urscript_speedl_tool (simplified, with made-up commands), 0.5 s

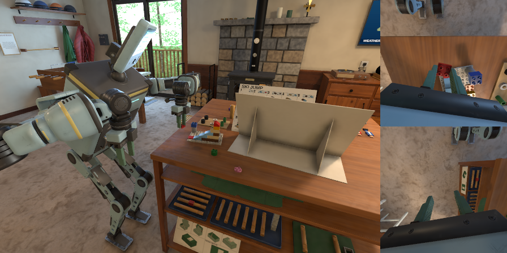R -226 390 568, 0 100 1, 24 -1 97, 50. L -50 451 977, 0 100 0, 60 0 80, 31. Base. Camera 540, 0 43 90, 100 0 0

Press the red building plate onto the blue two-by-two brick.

right: speedl(in_tool([0.000, 0.000, 0.000, 0.00, 0.00, 0.00]), a=5)
right: rq_move(138)
left: speedl(in_tool([-0.034, 0.167, -0.041, 0.01, 0.00, -0.64]), a=5)
left: rq_move(253)
set_base([0.000, 0.000, 0.000])
